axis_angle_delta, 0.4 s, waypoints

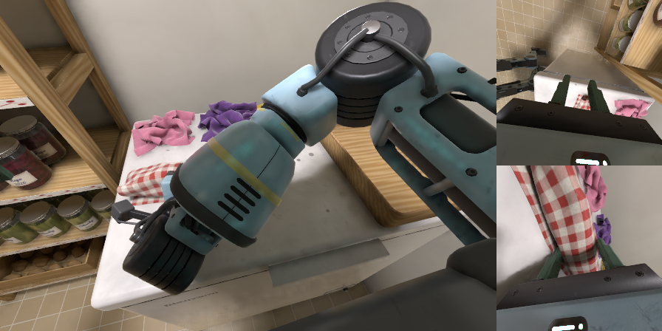R 502 25 44, 88 -13 -45, 45 -8 89, 64. L 481 297 152, 0 1 -100, 100 -4 0, 34. Base. Camera 212 -21 391, 65 -18 -74, -26 -96 0

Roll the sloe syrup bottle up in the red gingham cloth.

right position: -2.1 0.3 -0.1; rotation: 0.08 0.96 0.26 0.1; gripper: 6.4
left position: 0.0 0.0 0.0
base: 0.0 0.0 0.0
